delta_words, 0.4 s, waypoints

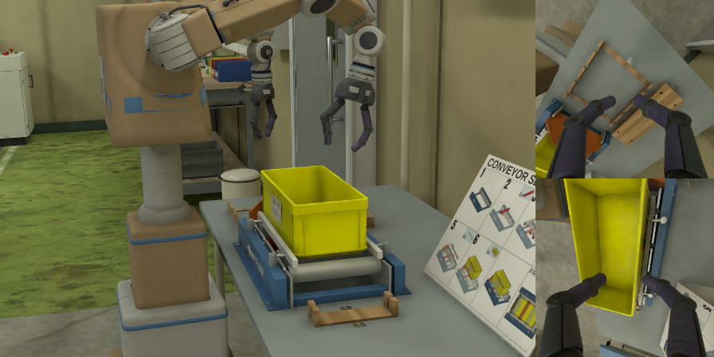R 162 323 1604, -28 96 -6, 94 29 20, 50, tips 0 -34 146, 0 33 147. L -23 378 2047, 0 100 0, 58 0 82, 24, tips 0 21 146, 0 -20 147. Base. Camera 613, -1 24 97, 100 3 0

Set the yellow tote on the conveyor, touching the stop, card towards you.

R left 1 down 1 near 1 tipaway 0t500500500i500501500 L right 0 tipaway 0 open 1i500500500 B500500500
